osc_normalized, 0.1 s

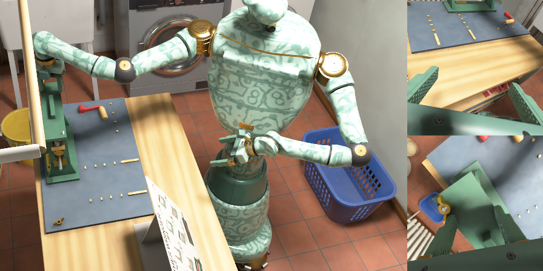R 304 -725 257, -2 0 -100, -21 98 0, 58. L 314 -64 183, 0 -85 -53, -100 -1 1, 110. Base. Camera 1549 125 1532, -69 -14 -71, -29 95 9

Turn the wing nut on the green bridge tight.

[-0.042, -0.048, 0.001, 0.000, 0.000, 0.000, -0.07, 0.000, 0.000, 0.000, 0.000, 0.000, 0.000, -1.00, 0.000, 0.002, 0.002]
